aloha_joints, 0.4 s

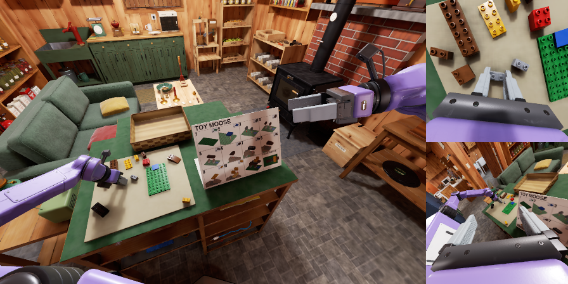R joints 113 60 88 98 141 72 -60, 490 -105 1314, -1 94 -33, 95 -10 -30, 94. L joints 96 100 61 108 59 59 4, 426 518 880, 33 3 -94, 11 -99 0, 30. Torso joints 804. Base. Camera 130 18 1523, 70 15 -70, 21 -98 0
[1.682, 1.746, 1.064, 1.888, 1.030, 1.024, 0.072, 0.32, 1.968, 1.050, 1.538, 1.711, 2.455, 1.256, -1.043, 1.00, 0.804, 0.000, 0.000, 0.000]

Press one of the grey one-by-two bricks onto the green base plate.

[1.702, 1.779, 1.118, 1.925, 1.014, 1.116, 0.031, 0.22, 1.968, 1.052, 1.539, 1.713, 2.455, 1.256, -1.043, 1.00, 0.804, 0.000, 0.000, 0.000]
